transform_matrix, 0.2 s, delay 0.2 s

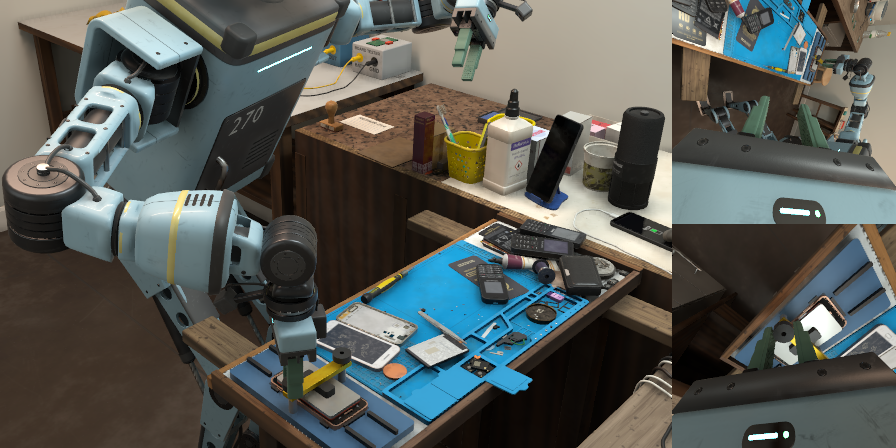R 455 -430 827, -1 1 -100, -68 73 1, 27. L 412 225 1089, 9 -72 -69, -14 -70 70, 41. Base. Camera 945 -1145 1535, -45 76 -47, 86 51 0
right matrix: -0.735 -0.678 -0.009 0.455 -0.678 0.735 0.009 -0.430 0.001 0.012 -1.000 0.827; gripper: 0.027
left matrix: 0.986 -0.137 0.090 0.412 -0.032 -0.697 -0.717 0.225 0.161 0.704 -0.692 1.089; gripper: 0.041
base: 0.000 0.000 0.000

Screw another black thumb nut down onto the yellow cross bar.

right matrix: -0.051 -0.999 -0.008 0.455 -0.999 0.051 0.000 -0.432 0.001 0.008 -1.000 0.828; gripper: 0.037
left matrix: 0.986 -0.137 0.090 0.412 -0.032 -0.697 -0.716 0.225 0.161 0.704 -0.692 1.089
